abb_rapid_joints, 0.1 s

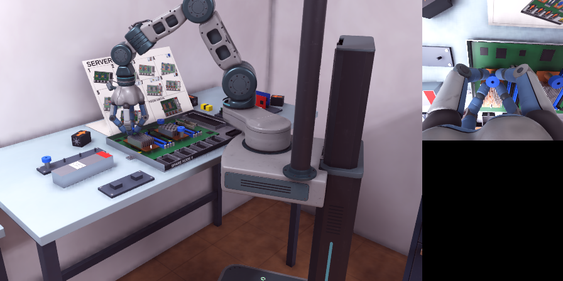R joints 42 -57 21 107 0 52 173, 546 -12 64, -1 0 -100, -92 -38 1, 23, tips 0 -21 156, 21 0 157, 0 21 157, -21 0 157. Torso joints 581. Base. Camera -149 1161 584, 30 -87 -39, -95 -32 0
MoveAbsJ [41.9,-57.0,21.3,106.8,-0.2,52.2,172.8], vmax, fine, tool0;
g_MoveTo 22.9;
Set_thumb [0.0,-21.3,156.3];
Set_index [21.2,0.0,157.0];
Set_middle [0.0,20.6,157.2];
Set_ring [-20.5,0.0,157.1];
Set_torso [581.3];
Set_base [0.0,0.0,0.0];

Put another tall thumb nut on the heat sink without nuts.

MoveAbsJ [41.7,-57.0,21.3,106.6,-0.1,52.3,172.6], vmax, fine, tool0;
g_MoveTo 8.7;
Set_thumb [0.0,-20.3,155.8];
Set_index [16.7,0.0,155.5];
Set_middle [0.0,16.0,155.7];
Set_ring [-17.0,0.0,155.6];
